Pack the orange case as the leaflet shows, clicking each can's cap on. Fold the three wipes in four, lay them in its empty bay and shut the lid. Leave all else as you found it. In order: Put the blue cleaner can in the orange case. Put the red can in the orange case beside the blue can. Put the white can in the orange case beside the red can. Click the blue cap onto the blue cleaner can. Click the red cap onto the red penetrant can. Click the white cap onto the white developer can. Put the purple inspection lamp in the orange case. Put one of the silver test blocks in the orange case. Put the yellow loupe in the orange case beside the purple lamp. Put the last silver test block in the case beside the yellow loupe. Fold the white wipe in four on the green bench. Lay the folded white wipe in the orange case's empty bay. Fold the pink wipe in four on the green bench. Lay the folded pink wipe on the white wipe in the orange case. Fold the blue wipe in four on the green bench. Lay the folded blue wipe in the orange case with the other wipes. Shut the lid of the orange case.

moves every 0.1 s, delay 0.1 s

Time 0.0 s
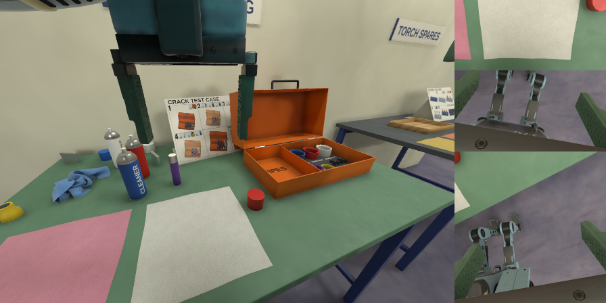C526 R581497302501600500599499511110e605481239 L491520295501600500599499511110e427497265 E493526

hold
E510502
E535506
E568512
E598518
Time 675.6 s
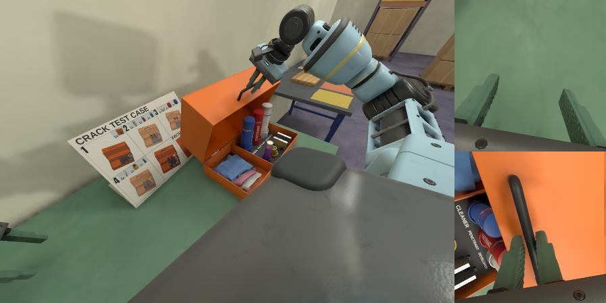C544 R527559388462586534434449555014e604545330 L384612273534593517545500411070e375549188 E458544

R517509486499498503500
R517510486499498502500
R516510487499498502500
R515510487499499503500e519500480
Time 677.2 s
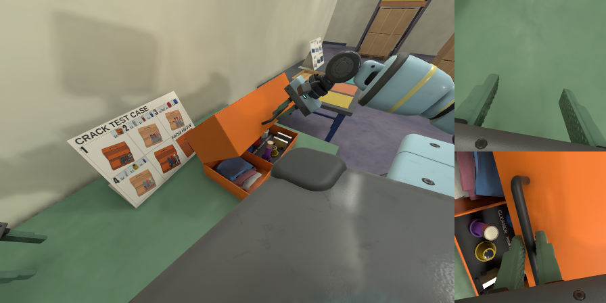C544 R547575370447580527438441552014e627543301 L385612272533593517545500411070e375549187 E458544

hold
R502502499500499500500
R504505497
R506508496500499501500
R507510494500499502500e505504489
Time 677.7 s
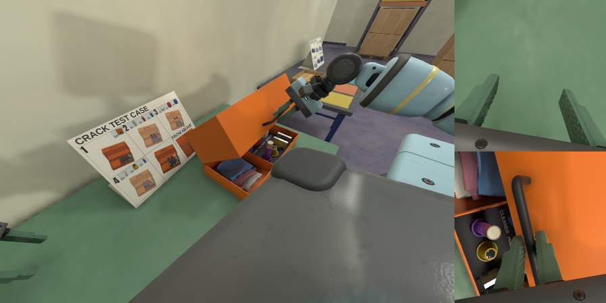C544 R549577369446580527438441552014e628543298 L385612272533593517545500411070e375549187 E458544

R509512493500499502500e506505487
R510513493500499502500
R510515492500498502500
R509516492499498503500
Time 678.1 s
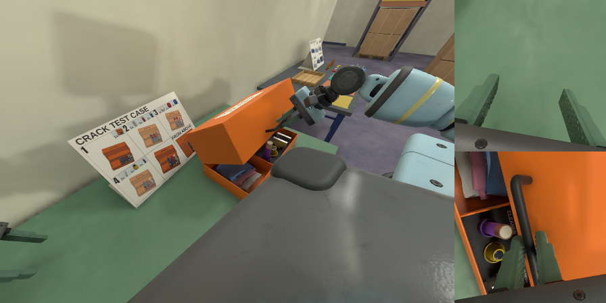C544 R552583366443578526439439550014e631546293 L384612273533593517545500411070e374549188 E458544

R509516492499498503500
R509517493500498503500
R509518493500498502500
R509518493499499502500
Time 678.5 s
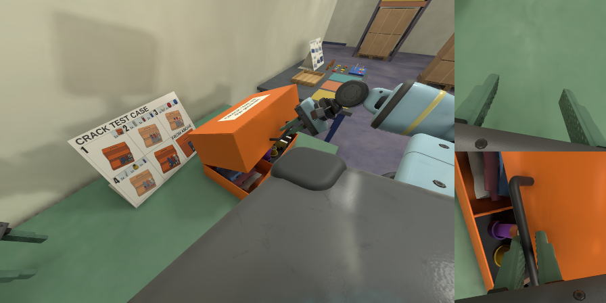C544 R556589363439576524440437549014e632547288 L384612273533593517545500411070e375549188 E458544

R508519493499499503500
R507519494500498503500e502510490
R507518495500498503500
R506517496500498502500
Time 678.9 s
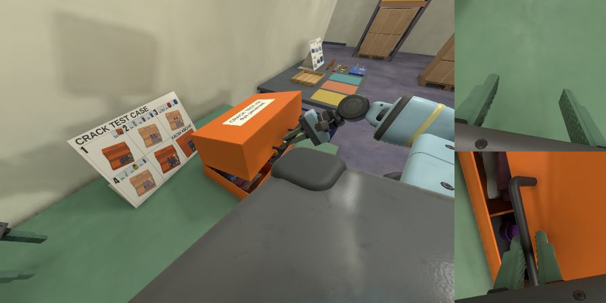C544 R559597360436573522442435548014e633549284 L385612273533593517545500411070e375549187 E458544

R505517496500498502500
R505518496499499502500
R504517497499499502500
R504516498500499502500
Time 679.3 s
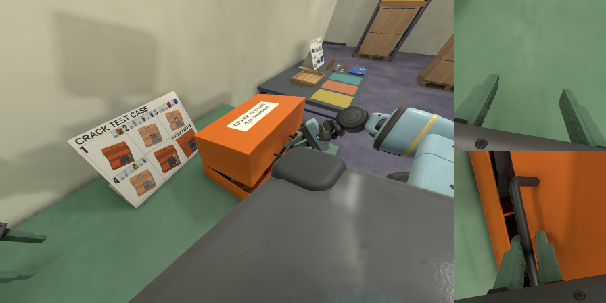C544 R562606357432571519443433547014e634552281 L385612273533593517545500411070e375549187 E458544

R503514498500499502500
R503513498500499502500
R502512499500498502500
R501510499
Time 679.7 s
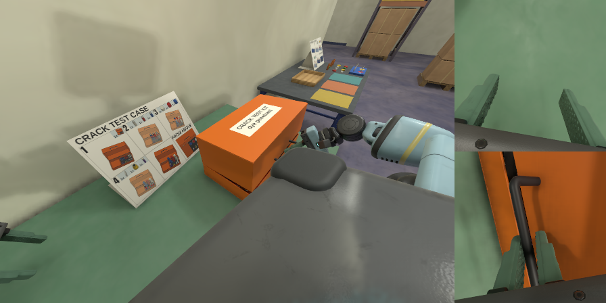C544 R563612356430569518444431546014e634555280 L385612273533593517545500411070e375549187 E458544

R501509499
R501508499500499501500
R501506500
R500504500
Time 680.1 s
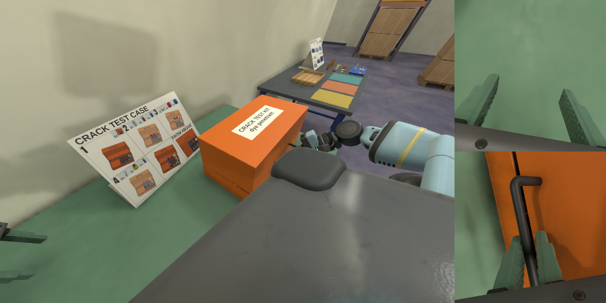C544 R564616356429568517445430546014e633557281 L385612272533593517545500411070e375549187 E458544

R500502500
hold
hold
R499501501500500501500
R499503501
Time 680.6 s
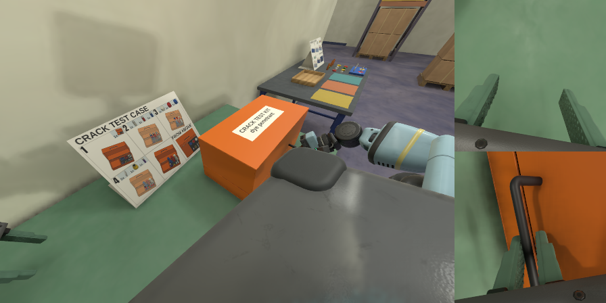C544 R564617356429568517445430546014e633557281 L385612273533593517545500411070e375549187 E458544

R499503500500499501500
R499503500500499501504
R499503501
R500503500
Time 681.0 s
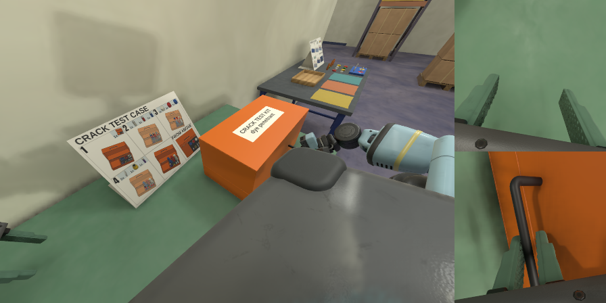C544 R563618356427567517445429545018e633558281 L385612273533593517545500411070e375549187 E458544

hold
hold
hold
R500501500
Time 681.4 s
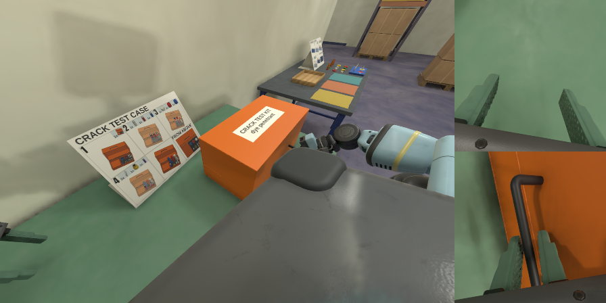C544 R563619356427567517445429545018e633558281 L385612273533593517545500411070e375549187 E458544

R501500500
R503497499
R507493498
R512489497
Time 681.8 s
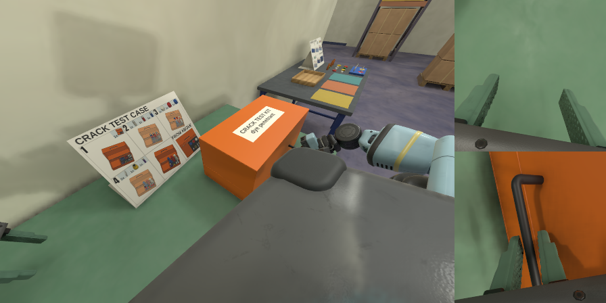C544 R565617355427567516445430545018e633558280 L385612272533593517545500411070e375549187 E458544

R516486497500500500518
R517486497
R517486497500500500533
R516485497
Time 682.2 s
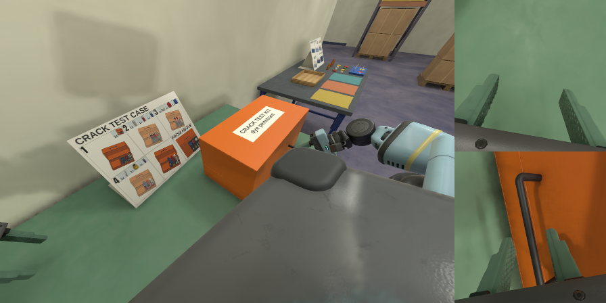C544 R572611354427567517446429545050e634557275 L385612273533593517545500411070e375549187 E458544

R516484496500500500515
R514483497
R512481498500500500510
R510480498
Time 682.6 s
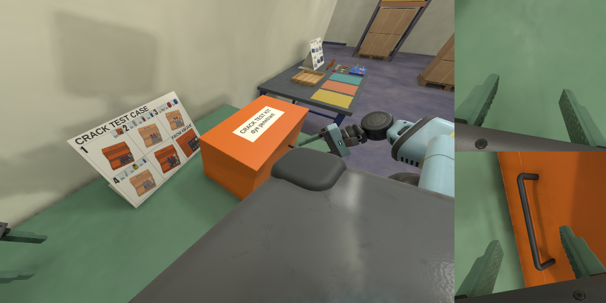C544 R578603353427567517446429545075e635555270 L385612273533593517545500411070e375549187 E458544

R509481498499500500505
R508485498
R506489498
R503494499
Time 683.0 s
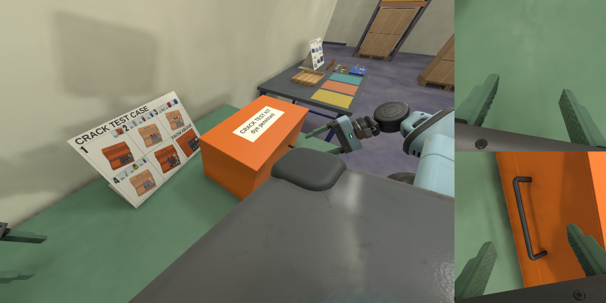C544 R581597352427567517446430546080e635554269 L385612273533593517545500411070e375549187 E458544

R500498500
hold
hold
R500500500
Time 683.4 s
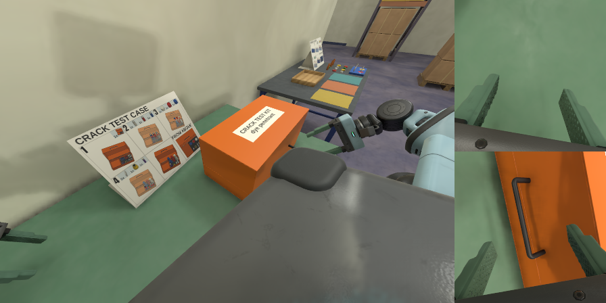C544 R582596352427567516446430546080e635553268 L385612272533593517545500411070e375549187 E458544

hold
hold
hold
hold
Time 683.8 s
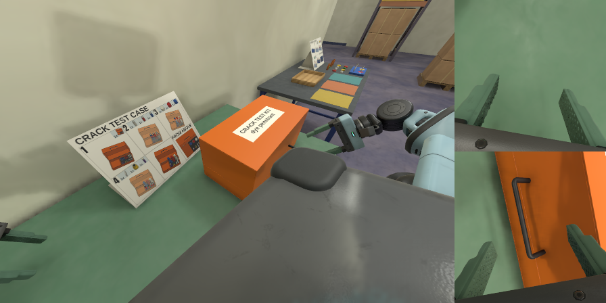C544 R582596352427567516446430546080e635553268 L385612273533593517545500411070e375549187 E458544

hold
hold
hold
hold
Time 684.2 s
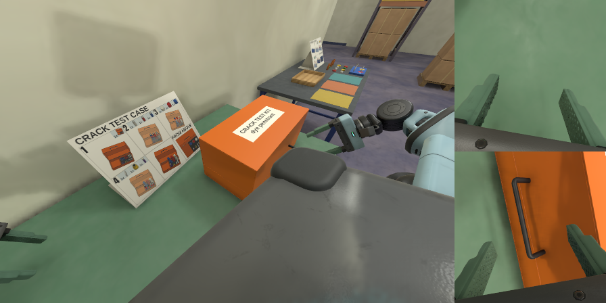C544 R582596352427567516446430546080e635553268 L385612273533593517545500411070e375549187 E458544

done
